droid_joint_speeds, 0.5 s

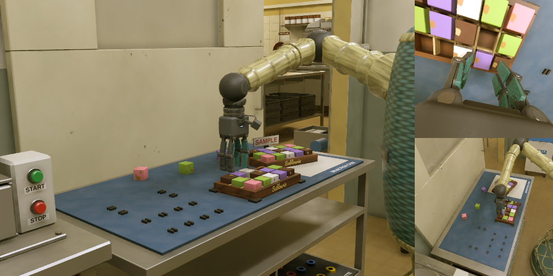R joints 125 65 51 129 -83 -76 -86, 561 -305 82, 0 0 -100, 59 81 0, 52. Torso joints 578. Camera 444 1023 427, 14 -97 -19, -99 -14 -2

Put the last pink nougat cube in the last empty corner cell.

[-0.13, -0.26, 0.06, -0.60, 0.17, 0.03, 0.43, 0.53, 0.000]
